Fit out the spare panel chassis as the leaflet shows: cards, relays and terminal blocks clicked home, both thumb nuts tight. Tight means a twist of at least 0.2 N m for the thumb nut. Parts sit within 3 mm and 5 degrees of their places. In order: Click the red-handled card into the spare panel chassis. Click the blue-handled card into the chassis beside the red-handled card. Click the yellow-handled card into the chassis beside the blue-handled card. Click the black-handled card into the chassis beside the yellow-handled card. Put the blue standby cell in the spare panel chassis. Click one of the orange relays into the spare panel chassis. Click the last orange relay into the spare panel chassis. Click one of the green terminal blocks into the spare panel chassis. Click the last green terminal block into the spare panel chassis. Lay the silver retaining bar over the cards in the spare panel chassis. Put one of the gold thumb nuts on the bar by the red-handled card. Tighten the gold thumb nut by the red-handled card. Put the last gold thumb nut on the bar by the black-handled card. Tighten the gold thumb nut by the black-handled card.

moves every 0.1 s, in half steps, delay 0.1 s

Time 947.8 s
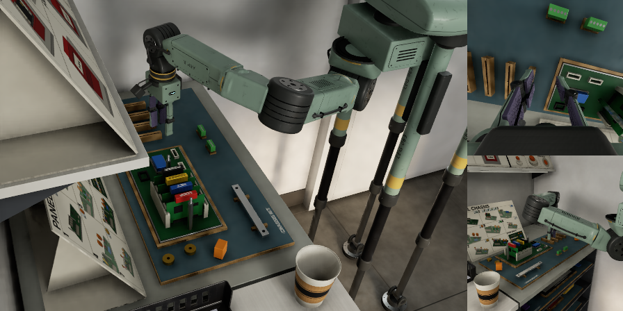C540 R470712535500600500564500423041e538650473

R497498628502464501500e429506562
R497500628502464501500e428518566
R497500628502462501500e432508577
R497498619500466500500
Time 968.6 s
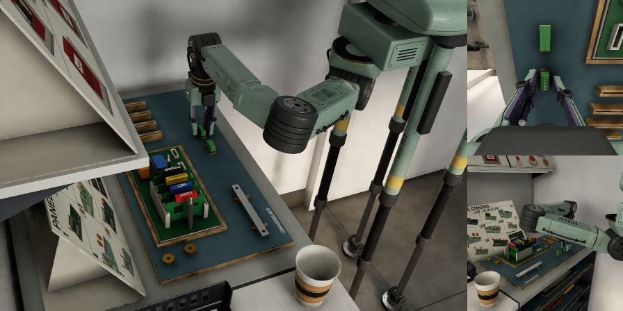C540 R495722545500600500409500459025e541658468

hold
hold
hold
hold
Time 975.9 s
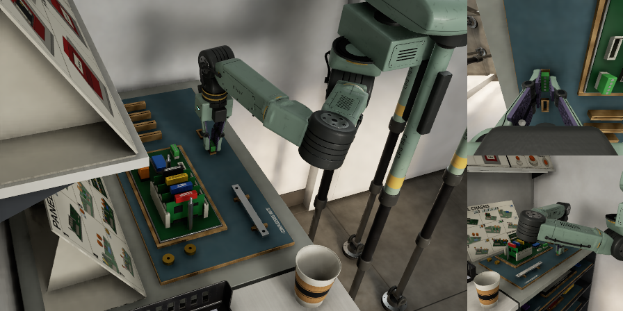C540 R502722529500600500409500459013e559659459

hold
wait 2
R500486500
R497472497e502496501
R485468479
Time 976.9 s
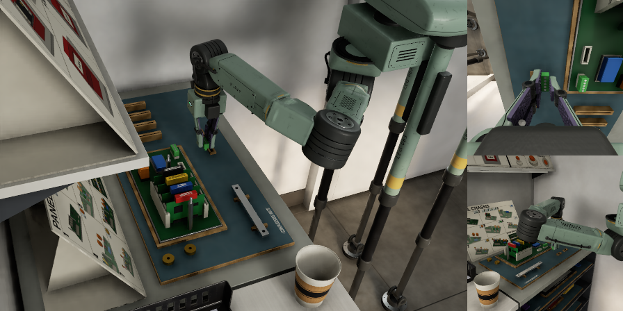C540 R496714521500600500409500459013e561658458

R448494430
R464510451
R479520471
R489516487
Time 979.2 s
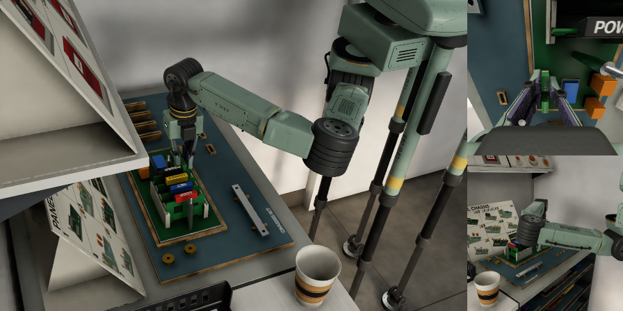C540 R484719505500600500409500459013e561662457

hold
hold
R500498500500500500514
R500500500500500500508
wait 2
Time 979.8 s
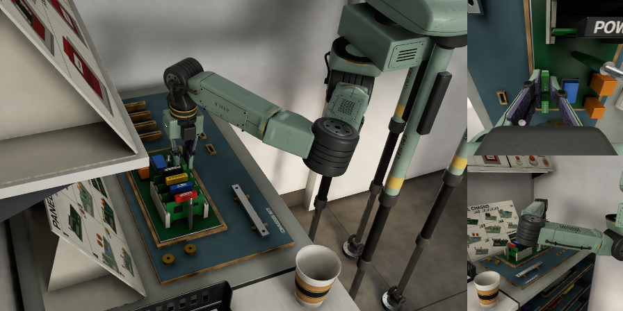C540 R484719505500600500409500459018e561662457

hold
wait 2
R500482500
R501464498
R506446493
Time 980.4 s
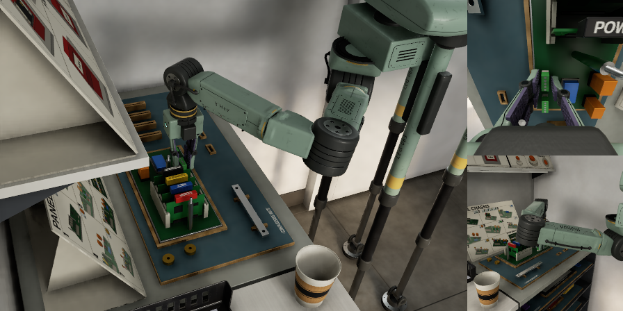C540 R484718505500600500409500459021e561662457

R518440486
R541440470
R564448453500500500517
R581466437
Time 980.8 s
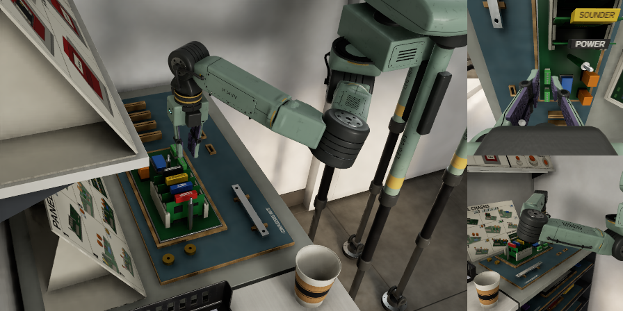C540 R489706502500600500409500459021e566656457

R589484431
R591500431e619494497
R591510431e619494505
R588522435501500498500e609512509
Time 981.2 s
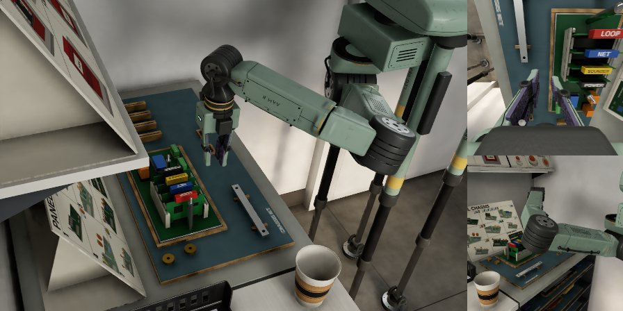C540 R509702486499600500409499459026e596656455

R581536439
R567552450
R549560464
R526554480
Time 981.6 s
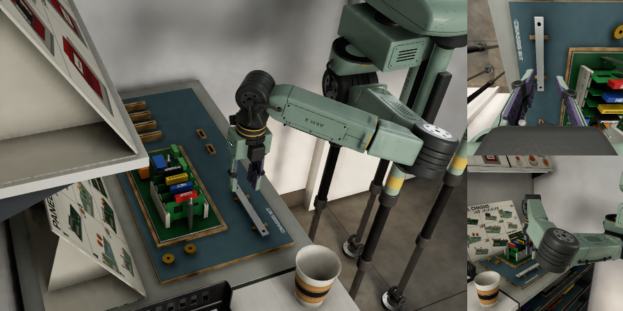C540 R525710474499600500409500459038e614664457

R510540492
R502520499
R500506500
hold
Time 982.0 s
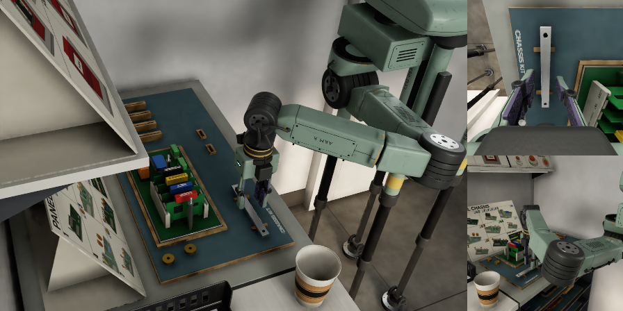C540 R527717473500600500409500459038e615666457

hold
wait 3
R501512498
R501522498
R501526498
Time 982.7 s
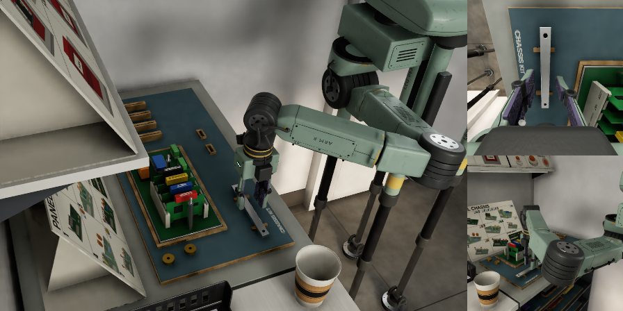C540 R527718472500600500409500459038e615667457

R500520500
R500512500
hold
hold
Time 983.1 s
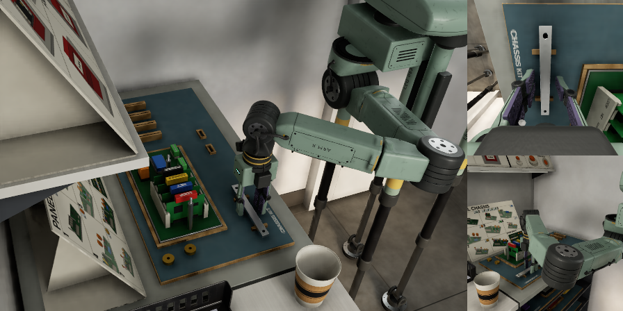C540 R527722472500600500409500459038e616669456

R499500502500500500462
hold
hold
hold
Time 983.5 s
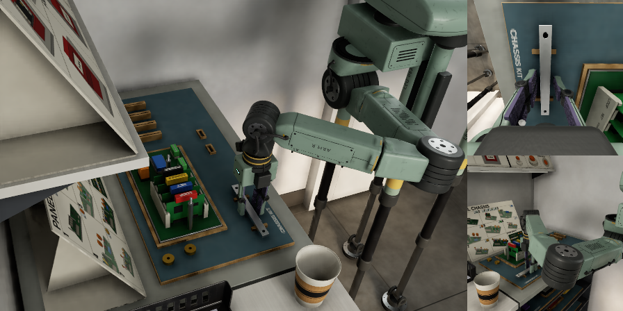C540 R527722472500600500409500459026e616669456

hold
hold
hold
hold
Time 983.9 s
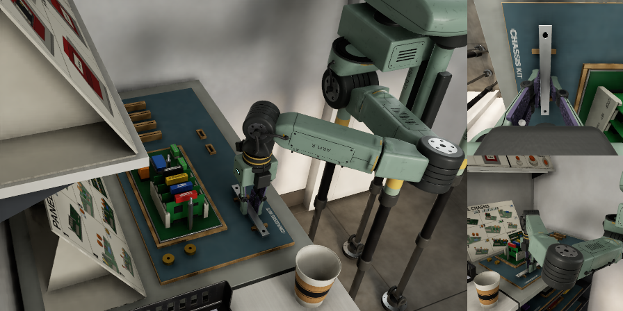C540 R527722472500600500409500459017e616669456

R501492498
R498482499
R496460499
R490440499
R473420499
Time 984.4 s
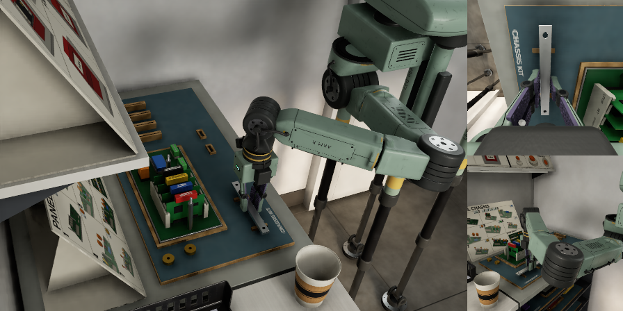C540 R526716472500600500409500459017e614665456

R452414500
R430422500
R411436499
R397452499
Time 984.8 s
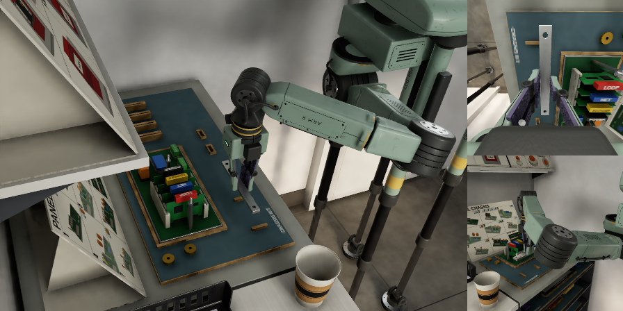C540 R517701472500600500409500459017e604657456

R393468498
R397480499
R405490499
R434506499
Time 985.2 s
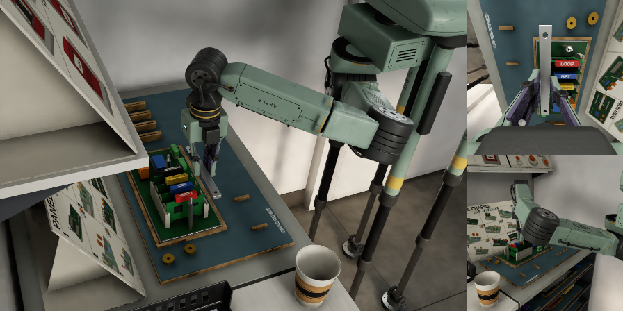C540 R495693472501600501409501459017e581651456

R459516497
R482514497
hold
R500502500
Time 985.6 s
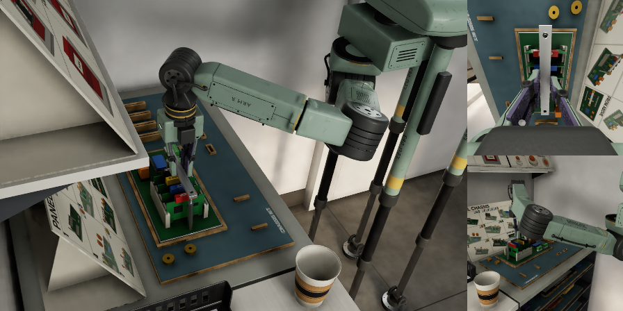C540 R485695472500600500409500459017e572652457

R500500500
hold
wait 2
R500502500
R500508500
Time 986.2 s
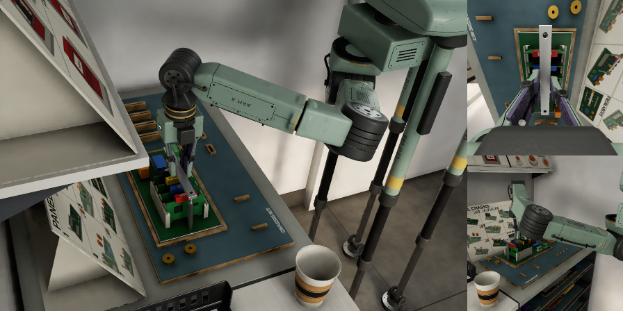C540 R485695472500600500409500459017e572652457

R500512500
R500512500
R500510500
R502510501
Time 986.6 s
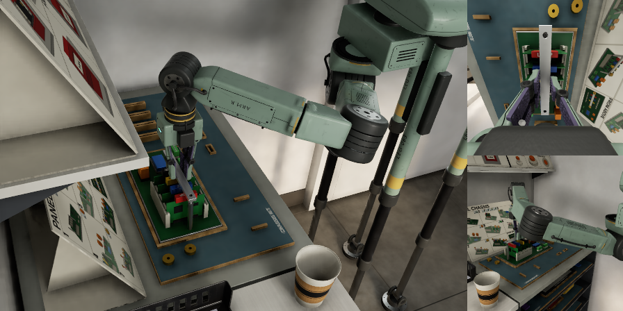C540 R485697472500600500409500459017e572653457

R500512500
R500512500
R500512500
R500510500
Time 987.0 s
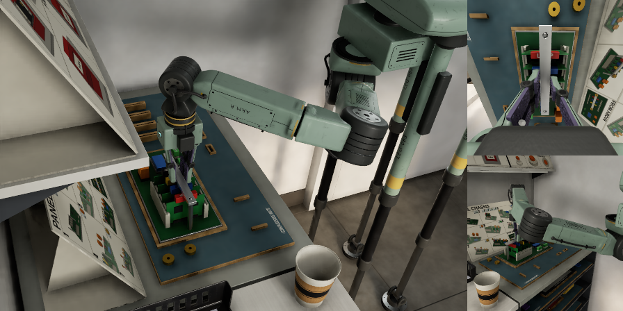C540 R485700472500600500409500459017e573654456

R500510500
hold
hold
R500500500500500500514
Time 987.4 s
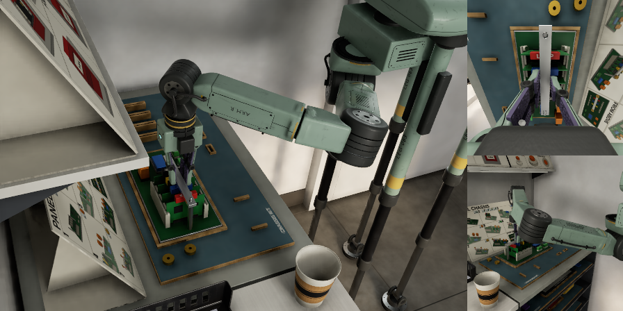C540 R485701472500600500409500459017e573655456

R500500500500500500507
hold
hold
hold
